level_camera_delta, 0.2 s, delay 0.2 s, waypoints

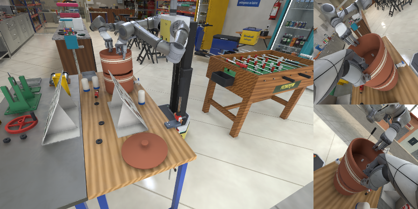R -386 359 1380, 0 100 0, 61 0 -79, 1, tips 17 40 134, 26 57 136, 6 59 135, -11 47 60. L -242 359 1191, 0 100 0, 61 0 -79, 1, tips 17 -41 133, 27 -59 135, 6 -58 136, -11 -47 60. Base. Camera 1481, 2 54 84, 100 -4 0

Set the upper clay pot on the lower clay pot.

R500502502501502501499t502536482i494480490m500488494r500500500 L502502501500502500499t500468485i495516492m499518489r500500500 B500500500
